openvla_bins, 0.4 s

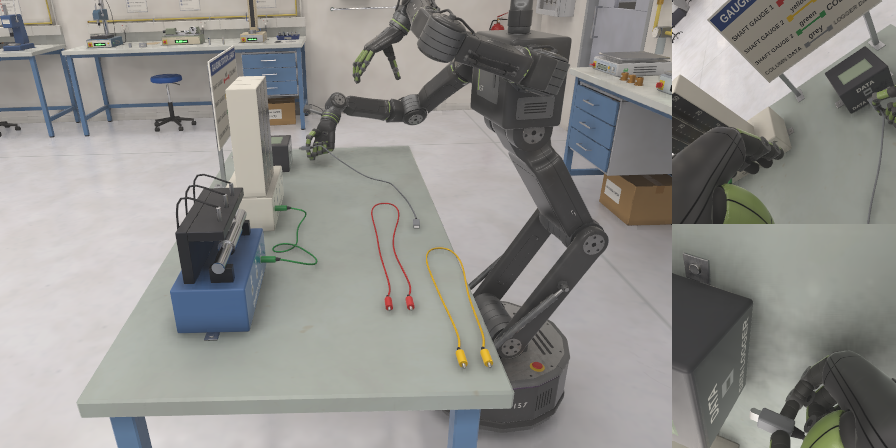R -93 -245 1764, -43 41 -81, 3 90 44, 2, tips 18 34 107, 18 56 108, 7 45 62, -10 43 56, -22 42 51. L 118 -420 1536, 3 91 41, 99 -8 9, 96, tips 15 12 123, 21 -106 124, 4 -106 125, -13 -107 122, -28 -104 102. Base. Camera 1446, -3 -91 -41

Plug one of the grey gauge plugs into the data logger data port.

113 134 136 131 128 127 0 128 128 128 128 128 128 128 128 128 128 128 128 128 128 128 128 128 128 128 128 128 255 128 128 128 128 128 128 128 128 128 128 128 128 128 128 128 128 128 128
